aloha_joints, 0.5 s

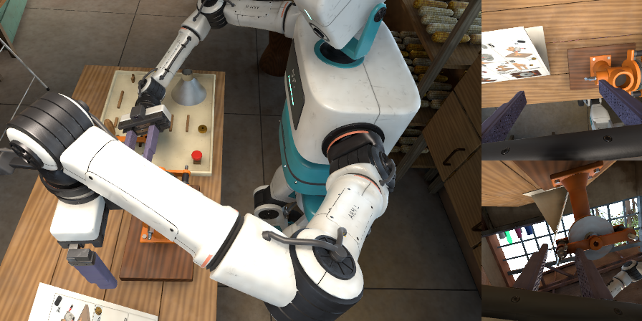R joints 82 27 -112 80 29 42 71, 504 99 160, 1 100 0, -92 1 38, 47. L joints 134 50 -114 81 -65 105 -150, 470 351 310, 0 0 -100, 4 -100 0, 128. Torso joints 358. Base. Camera 305 577 835, -6 -59 -80, -100 2 6
[2.332, 0.881, -1.987, 1.411, -1.141, 1.839, -2.614, 1.00, 1.431, 0.477, -1.953, 1.396, 0.514, 0.739, 1.248, 0.37, 0.358, 0.000, 0.000, 0.000]

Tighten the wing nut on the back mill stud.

[2.337, 0.874, -1.984, 1.399, -1.137, 1.849, -2.618, 1.00, 1.307, 0.515, -1.744, 1.408, 0.246, 0.690, 0.326, 0.37, 0.354, 0.000, 0.000, 0.000]
